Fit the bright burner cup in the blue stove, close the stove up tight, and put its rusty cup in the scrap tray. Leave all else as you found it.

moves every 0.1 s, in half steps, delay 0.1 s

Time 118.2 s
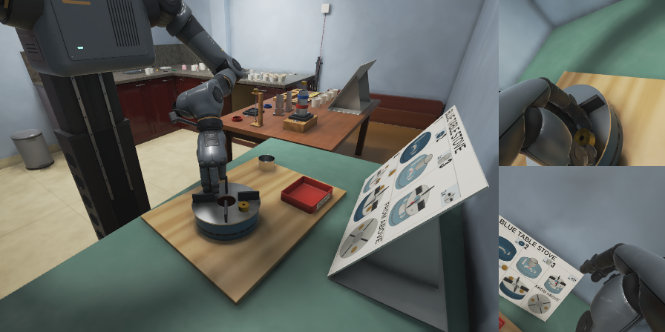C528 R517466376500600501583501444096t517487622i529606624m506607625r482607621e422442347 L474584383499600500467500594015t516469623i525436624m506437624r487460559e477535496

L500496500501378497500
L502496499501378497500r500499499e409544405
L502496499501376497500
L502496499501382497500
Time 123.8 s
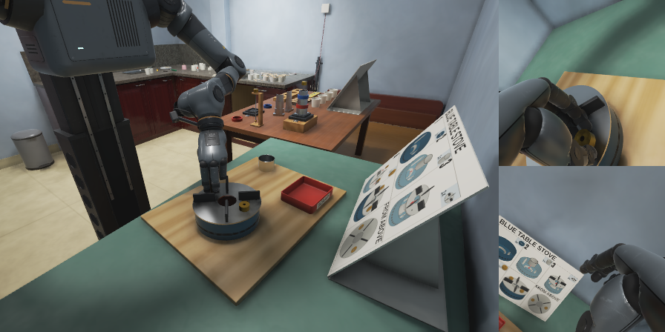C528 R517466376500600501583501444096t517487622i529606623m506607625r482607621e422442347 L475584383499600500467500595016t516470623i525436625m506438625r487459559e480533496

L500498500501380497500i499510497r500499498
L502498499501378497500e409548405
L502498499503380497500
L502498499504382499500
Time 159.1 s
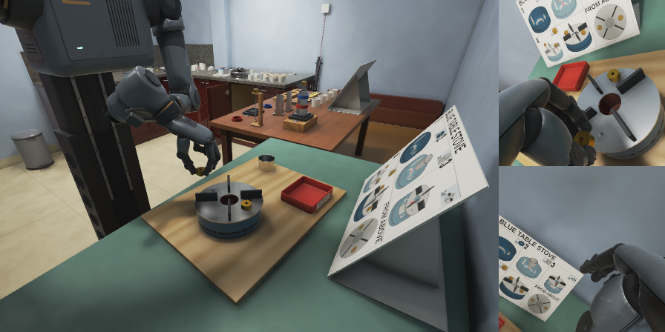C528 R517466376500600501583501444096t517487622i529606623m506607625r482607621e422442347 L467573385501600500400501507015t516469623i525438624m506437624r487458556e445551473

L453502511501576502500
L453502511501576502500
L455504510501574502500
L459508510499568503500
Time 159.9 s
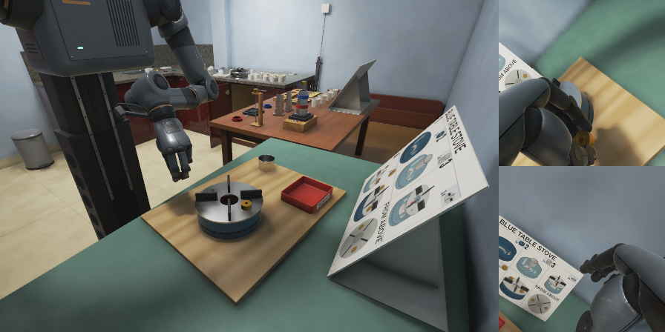C528 R517466376500600501583501444096t517487622i529606624m506607625r482607621e422442347 L452579388501600500439500579015t516469623i525438624m506437624r487458556e456547494

L500570500
L500560500e498500507
L500546500
L501532502
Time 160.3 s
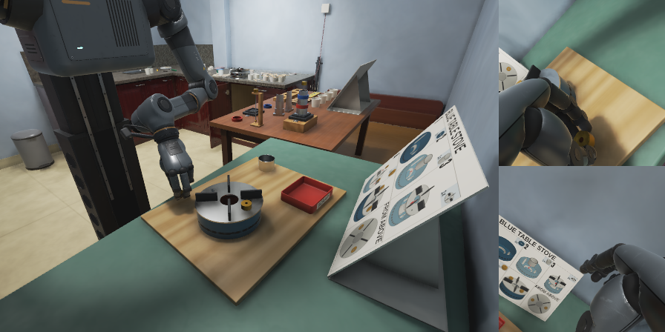C528 R517466376500600501583501444096t517487622i529606623m506607625r482607621e422442347 L452594388500600501439500580015t516469623i525438624m506437624r487458556e455547496

L500518500
L500510500t503487496i499507498m500508497r500499500
Lt501495499i500502499m500503499r500499500
Lt500501500i500499500m500499500r500501500
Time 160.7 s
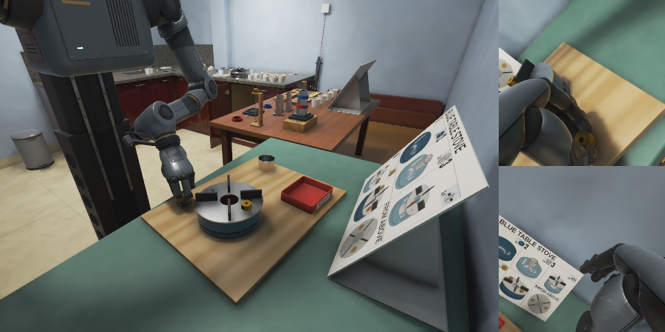C528 R517466376500600501583501444096t517487622i529606623m506607625r482607621e422442347 L452597388500600500439500579016t517470623i525438624m506437624r486457556e455547496

Lt499501500i500499500m500498500r500501500
Lt499501500i500498500m500498500
Lt500502500i500498500m500498500
Lt500505500i501494500m500495500r500500502
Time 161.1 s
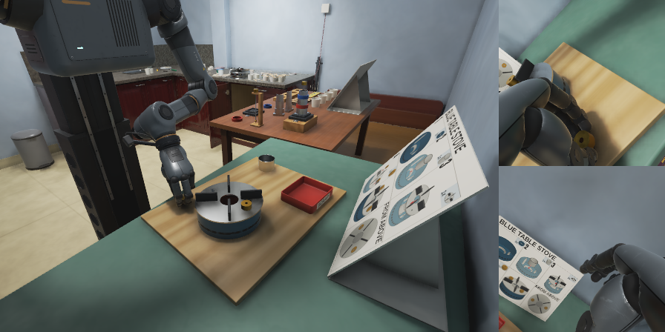C528 R517466376500600501583501444096t517487622i529606623m506607625r482607621e422442347 L452597388500600500439500579020t516472623i525436624m506434625r487458556e455547496

Lt501505500m500496500r500501505
Lt501503500r500501507
Lr500502506
Lr500501505
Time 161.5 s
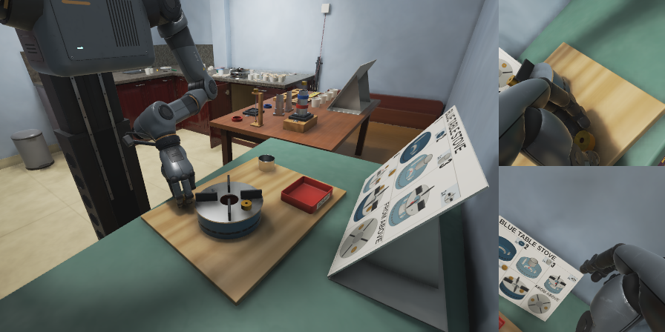C528 R517466376500600501583501444096t517487622i529606623m506607625r482607621e422442347 L452597388500600500439500579029t517476623i526431624m506430625r487460563e455547496

hold
Lr500500502
hold
hold
L500486500
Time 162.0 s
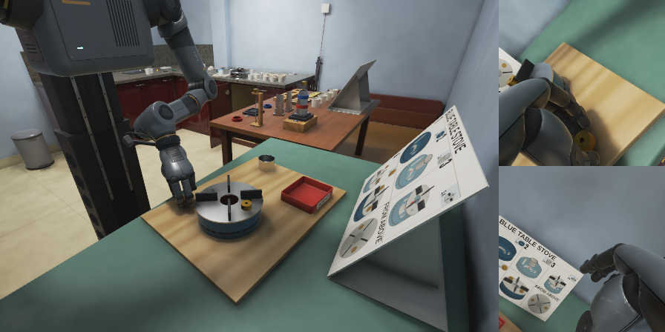C528 R517466376500600501583501444096t517487622i529606624m506607625r482607621e422442347 L452597388500600500439500579029t517476623i526430624m506430625r487460566e455547496

L500470500
L500446500
L502426499
L504418499500504500500e520494491
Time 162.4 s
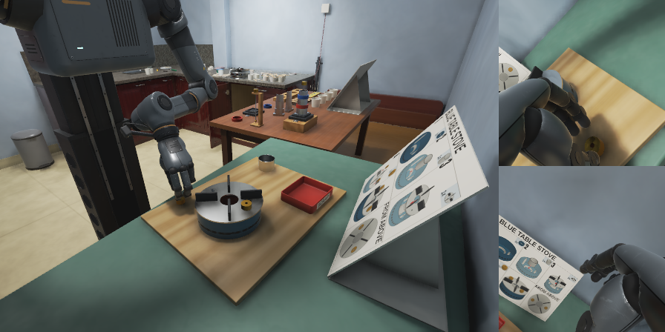C528 R517466376500600501583501444096t517487622i529606623m506607625r482607621e422442347 L452589388500600500439500579029t517476623i526430624m506430625r487460566e455547496

L511422494500512500500i500499500
L531442485500532500500t500496500i500501500m500502500
L549464476500552500500t500499500m500501500
L568484469500568500500t500495499i500502500m500503499
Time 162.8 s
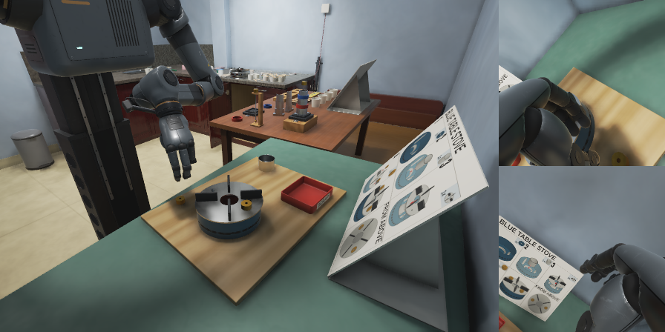C528 R517466376500600501583501444096t517487622i529606623m506607625r482607621e422442347 L458574385500600500459500591026t517474623i526431624m506431625r487460566e466542494

L576498464501578502500t500501500i500500501m500499500
L582502462501584502500m500499500
L584500461501584502500i500499500
L586498461499584503500
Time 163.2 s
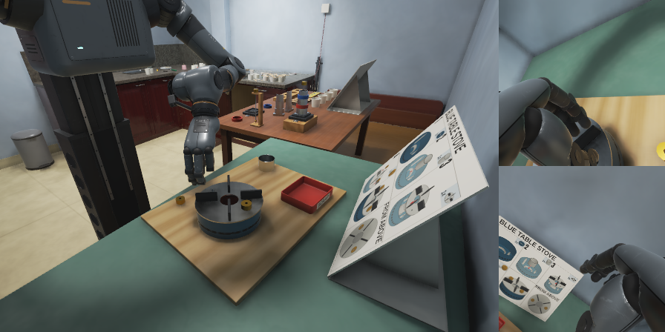C528 R517466376500600501583501444096t517487622i529606624m506607625r482607621e422442347 L474574378501600501518498598027t517475623i526431625m506431624r487460566e487526489

L586498461499584503500
L583498459499584503500e534446405
L581498458499582503500
L568506465499572503500
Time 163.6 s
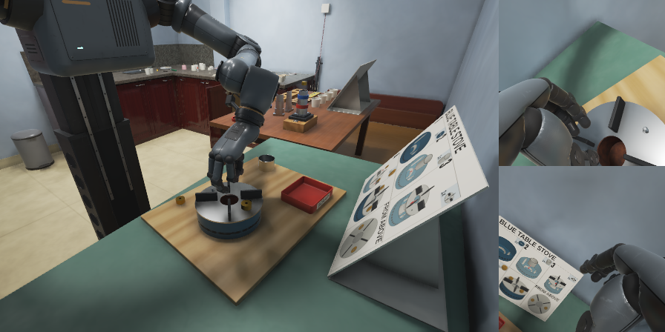C528 R517466376500600501583501444096t517487622i529606623m506607625r482607621e422442347 L489574370500600501566499575027t517475623i526431625m506431624r487460566e496515476

L554514472498558501500
L531520485500536500500
L512518493499516498500
L504512501
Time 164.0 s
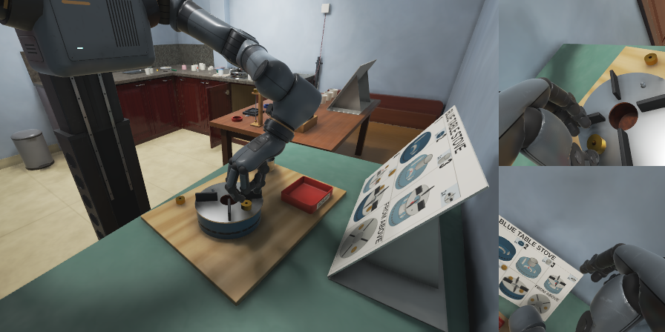C528 R517466375500600501583501444096t517487622i529606624m506607625r482607621e422442347 L499577365499600500588501547027t517475623i526431625m506431624r487460566e493510455

hold
L501500502500500500500
hold
L499500498
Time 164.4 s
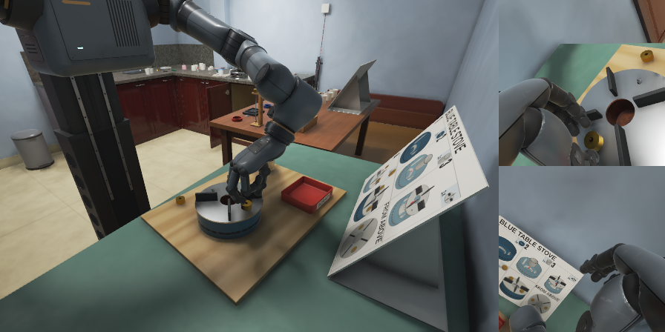C528 R517466376500600501583501444096t517487622i529606623m506607625r482607621e422442347 L499578365500600500589500546027t517475623i526431625m506431624r487460566e493511453

L499502498
L495510498
L489518498
L490522497
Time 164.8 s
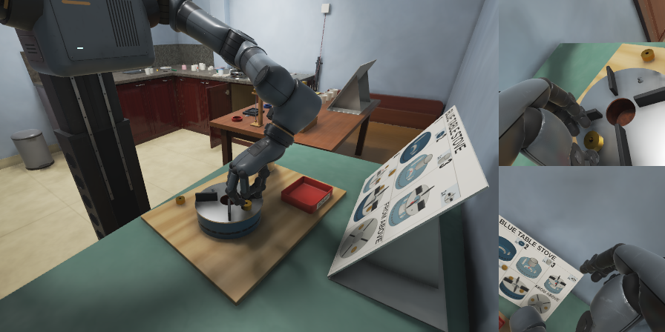C528 R517466376500600501583501444096t517487622i529606624m506607625r482607621e422442347 L498580365500600500589500546027t517475623i526431625m506431624r487460566e492511453

L496522499t500498500i500503500m500502500
L500520500t500497500i500502500
L500514500t501488497i500506498m500506498r500499498
Lt502477493i499510497m500511496r500500497
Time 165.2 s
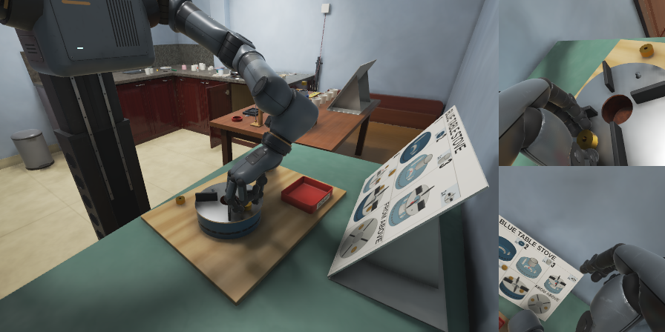C528 R517466376500600501583501444096t517487622i529606623m506607625r482607621e422442347 L498583364500600500589500546023t517473623i525434624m506432624r487460566e491513452

Lt504469487i499515495m500515494
Lt504470487i499515495r500500497
Li499516495m500511495r500500497
Lm500512495
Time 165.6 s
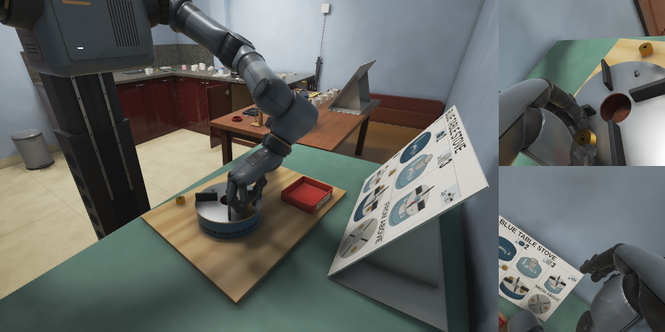C528 R517466376500600501583501444096t517487622i529606623m506607625r482607621e422442347 L498584365500600500589500546014t517468622i525435623m506437623r487460562e490513451

L497500499500498500500r500500497
L497500499500486500500t504471487
L497502499500472500500
L497502499502456499500r500499498
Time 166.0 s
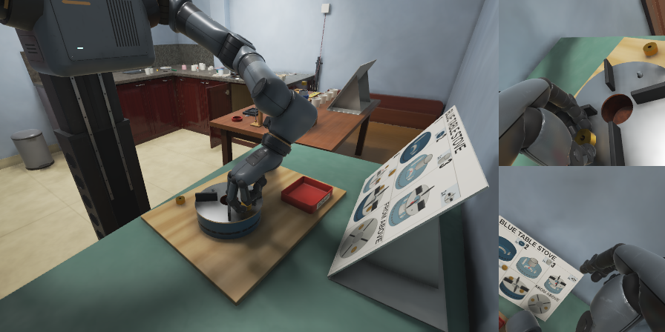C528 R517466376500600501583501444096t517487622i529606624m506607625r482607621e422442347 L498584365500600500584501555014t516468622i525436624m506438623r487460559e491514455

L497502499502442499500e514510563
L497502499499436498500
L498502501499434498500t505471487r500499499
L497504499500434500500
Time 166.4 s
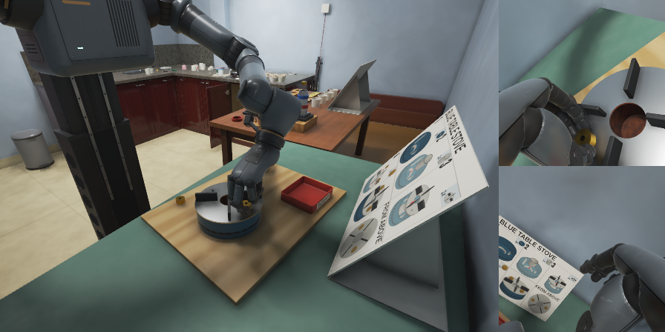C528 R517466376500600501583501444096t517487622i529606624m506607625r482607621e422442347 L498584365500600500557500582014t516468622i525436624m506437623r487459558e493516465

L497504499500436500500
L497502499500448500500
L497502499500462500500
L499502496500480500500
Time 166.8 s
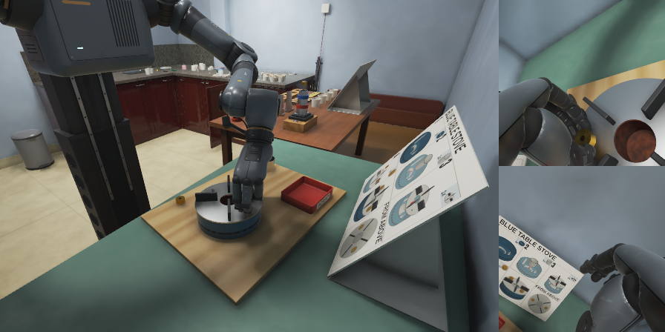C528 R517466376500600501583501444096t517487622i529606624m506607625r482607621e422442347 L498584365500600500519500598014t516468622i525436624m506438623r487458557e493519474

hold
L499502498500498500500
hold
hold
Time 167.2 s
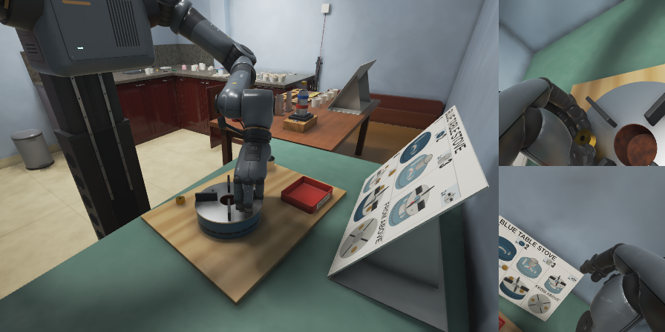C528 R517466376500600501583501444096t517487622i529606623m506607625r482607621e422442347 L498584365500600499513501599014t516468622i525436624m506438623r487458557e492521476

L499502496502478499500t506473488i499514495m500511495r500499499
L497502497502450499500t506476491i499512496m500509496
L496502495500422500500t505479492i499511497m500508497
L494500494500400500500t504480493i499510497m500507497
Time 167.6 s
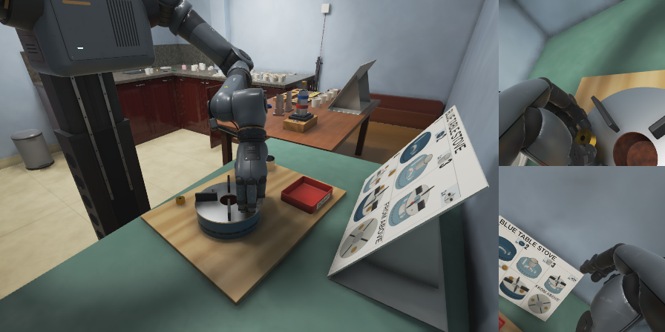C528 R517466376500600501583501444096t517487622i529606623m506607625r482607621e422442347 L498584365500600500481500598014t517468622i525436624m506438623r486457556e486528477

L494500494499388498500t503481494m500506498
L495500493499386498500t503483494i499509497
L495500493499386498500t503483495m500505498e429536428
L495500493499386498500i499508498e454510414
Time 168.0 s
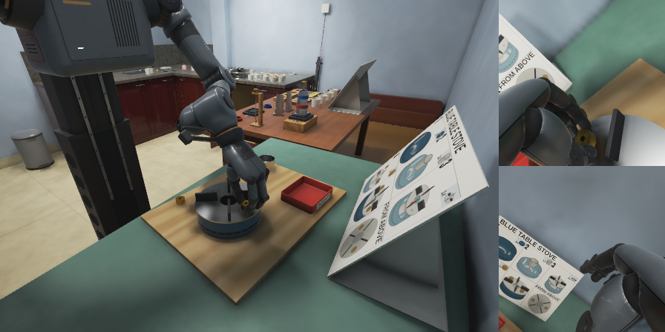C528 R517466376500600501583501444096t517487622i529606623m506607625r482607621e422442347 L497584365499600500415500552015t517468622i525436624m506438623r486457556e470540468

L497498492501386497500t504484495e459494402
L500498494501388497500e449486393
L500498494500388500500e461466391
L500498494499390498500t504485495e487442394
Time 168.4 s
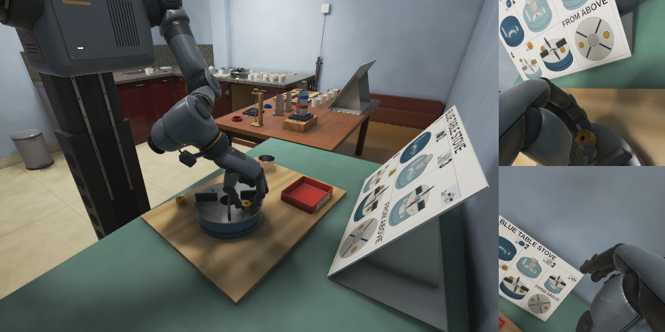C528 R517466376500600501583501444096t517487622i529606624m506607625r482607621e422442347 L497584364499600500402499483015t517468623i525435624m506437623r486457556e463539453

L501498496501408497500e500438413
L501496496502436499500t503489497i499507498m500505498e499450437
L501496497500466500500t501496499i500502499m500502499
L501496497500488500500t500501500i500499500m500499500e506484487
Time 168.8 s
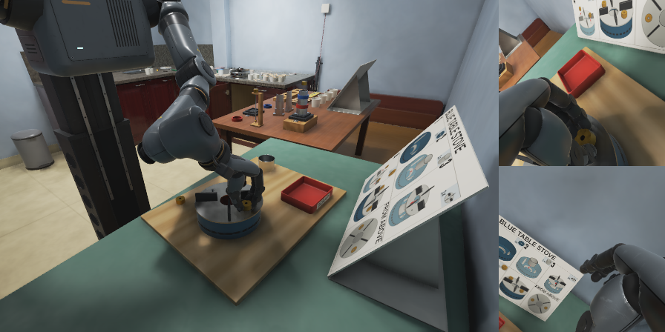C528 R517466376500600501583501444096t517487622i529606623m506607625r482607621e422442347 L497584364500600500428500431015t517468623i525435624m506437623r486457556e462528435

Lt500501500i500499500m500499500
Lt500502500i500499500m500498500
Lt500502500i500498500m500498500
Lt500502500
L500498500m500499500
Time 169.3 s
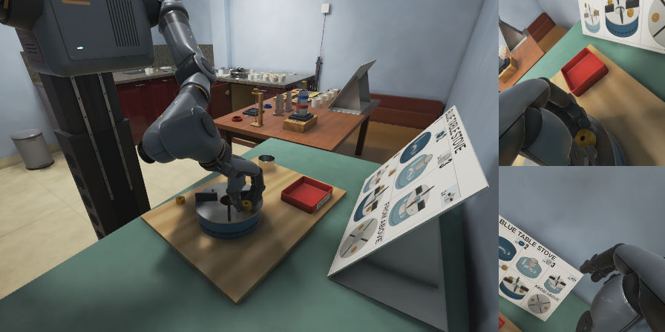C528 R517466376500600501583501444096t517487622i529606623m506607625r482607621e422442347 L497584363500600500429500429021t517470623i525432624m506433624r486457556e462526434

L500498500500502500500i500501500
L500490500500522500500m500500499e532502525
L501484502500548500500e558504549
L501482502500580500500e571508574
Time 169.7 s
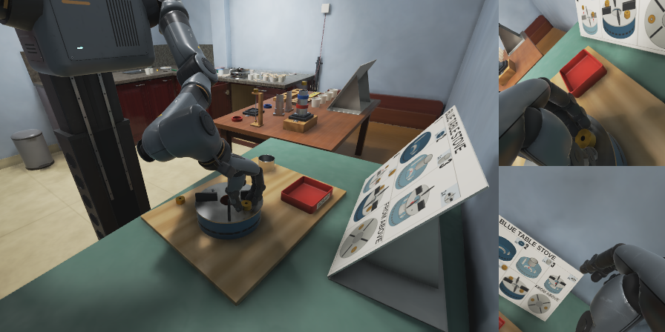C528 R517466375500600501583501444096t517487622i529606623m506607625r482607621e422442347 L497583363500600500425500434023t517471623i525432624m506432624r486457556e465526435

L499484503501602502500t500502500m500500501r500501503e576504592
L498492505501614502500t500503500i500499500m500499501r500502506e570498600
L499498504501616502500t500503501m500499501r500502507e564488600
L499502503501616502500r500502506
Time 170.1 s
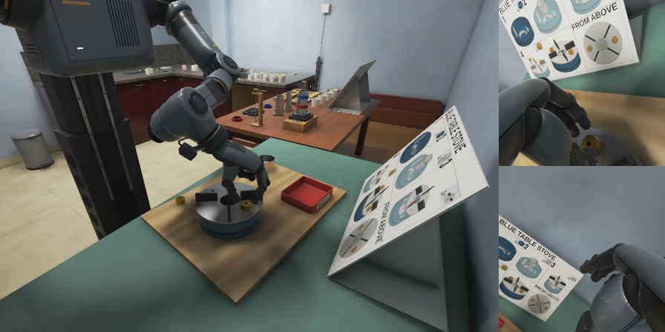C528 R517466376500600501583501444096t517487622i529606624m506607625r482607621e422442347 L497579364500600500400500498024t517473623i525432624m506432624r487458559e480527453

L501500502499614503500t500502501m500499501r500501505
L503500501499616503500e557446575
L503498501499616503500
L503498501499608503500
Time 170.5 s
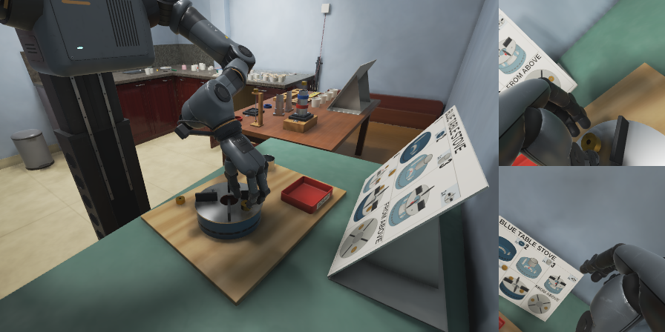C528 R517466376500600501583501444096t517487622i529606624m506607625r482607621e422442347 L497580364501600501441499581027t516475624i525431624m506431625r487460566e495516474

L502498499499602503500r500500501e543412502
L506498498499590503500
L509494497499574503500
L508496499499566503500
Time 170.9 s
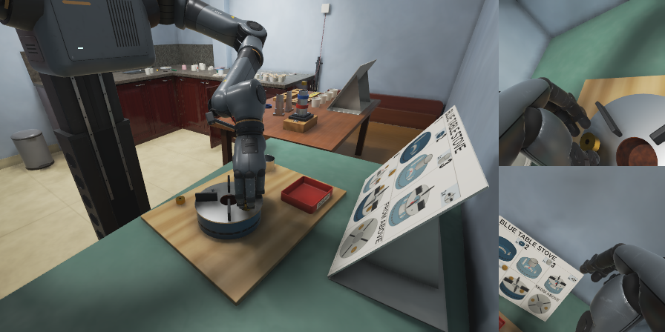C528 R517466376500600501583501444096t517487622i529606623m506607625r482607621e422442347 L497580365501600501502499600028t516476624i525431624m506431625r487460567e501502473

L506496498499564503500
L502496495501568502500e486524467
L500494494501572502500e473562465
L499498498499574503500e469560454
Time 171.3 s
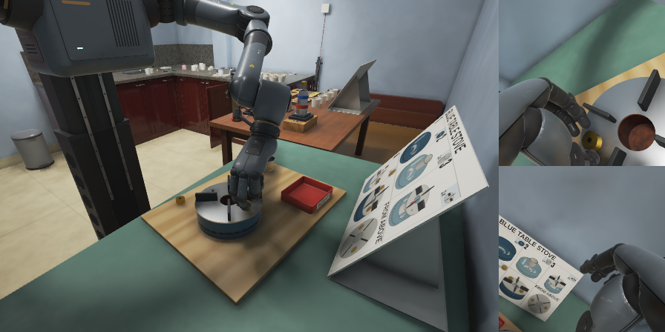C528 R517466376500600501583501444096t517487622i529606623m506607625r482607621e422442347 L498579365501600500549499587028t516476624i525431624m506431625r487460567e502497465

L499498498501568502500
L499498498501558502500
L499498496501534502500
hold
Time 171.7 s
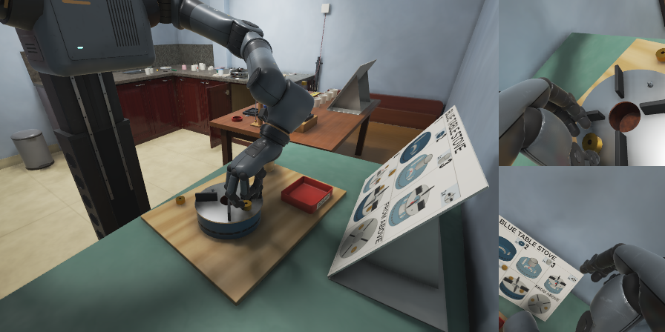C528 R517466376500600501583501444096t517487622i529606623m506607625r482607621e422442347 L498579364500600499584500554028t516476624i525431624m506431625r487460567e496504455

L500498500502502499500
hold
L500500500500500500500
L500500500
